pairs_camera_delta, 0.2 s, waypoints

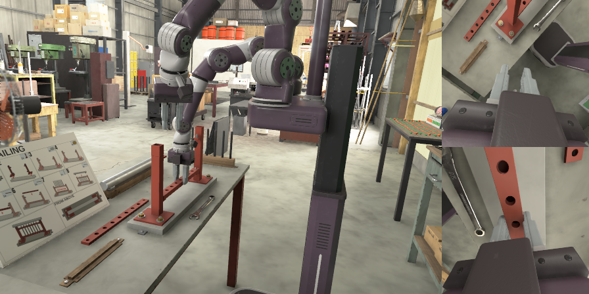R -158 131 1271, -5 97 24, -95 -12 27, 28. L -132 -63 865, -13 83 55, 97 -2 25, 24. Base. Camera 527, 5 -97 -24

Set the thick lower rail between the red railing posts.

R: position x=+0 y=-3 z=-1 rotation rx=-0.2 ry=+0.0 rz=+0.0 grip=-10 | L: position x=+0 y=+0 z=+0 rotation rx=-0.1 ry=+0.0 rz=+0.0 | base forward=+0 left=+0 turn_left=+0.0
